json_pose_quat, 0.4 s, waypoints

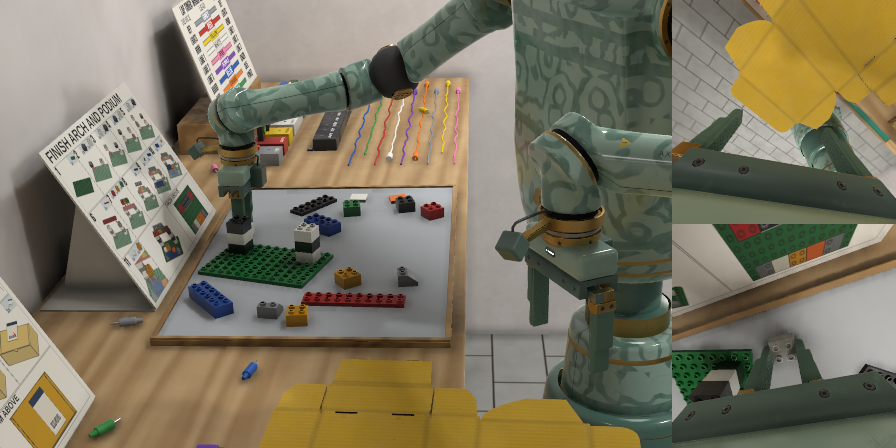R 454 -514 31, 1 0 -100, -54 -84 -1, 31. L 318 320 168, 0 0 -100, -1 -100 0, 110. Base. Camera 905 1207 736, -32 -87 -37, -93 36 -6
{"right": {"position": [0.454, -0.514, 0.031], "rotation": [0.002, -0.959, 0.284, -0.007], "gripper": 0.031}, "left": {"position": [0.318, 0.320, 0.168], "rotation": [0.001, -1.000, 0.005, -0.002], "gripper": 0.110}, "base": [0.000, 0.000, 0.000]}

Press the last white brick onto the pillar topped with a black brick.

{"right": {"position": [0.459, -0.501, 0.070], "rotation": [0.000, -0.950, 0.312, -0.007], "gripper": 0.000}}
